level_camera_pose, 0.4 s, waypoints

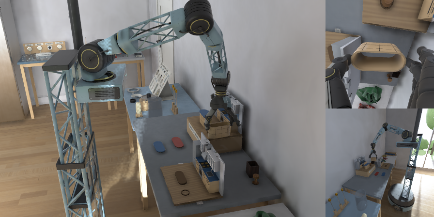R 295 806 1606, 1 100 1, 96 -1 30, 123, tips 0 -76 176, 30 95 177, 0 70 178, -30 101 174. Base. Camera 1046, -1 40 92, 100 3 0
R574702651501600501596499530123t500500500i500500500m500500500r500500500 B500500500

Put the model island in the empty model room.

R559687644500600500587500549108t500511501m500483501
